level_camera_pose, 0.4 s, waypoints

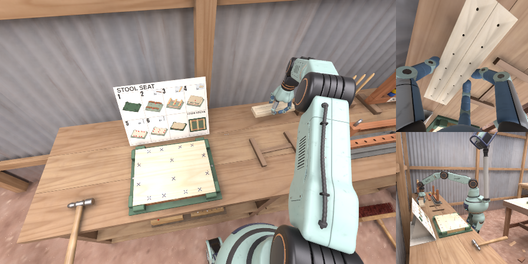R 414 677 634, 0 100 0, 19 0 -98, 52, tips 0 -54 147, 14 20 142, -14 20 142. Base. Head -10 54. Camera 1552, 0 81 58, 100 0 0
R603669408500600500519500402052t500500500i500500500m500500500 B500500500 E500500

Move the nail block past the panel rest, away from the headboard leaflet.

R602664399500600500551500414037t500526496i497485496m504485495
